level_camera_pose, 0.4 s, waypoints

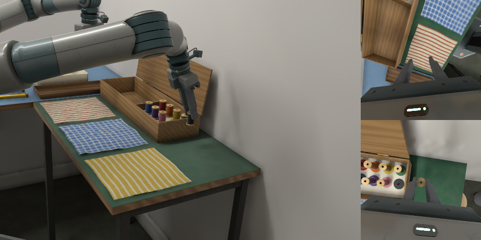R 79 498 1318, 29 94 18, 52 0 -85, 28. L -340 427 1622, 0 100 0, -48 0 -88, 54. Base. Camera 1382, 3 37 93, 100 -8 0
R520624579529594518552500415028 L415607656500600500452500412054 B500500500

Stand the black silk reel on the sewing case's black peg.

R507619591529594517552500415026
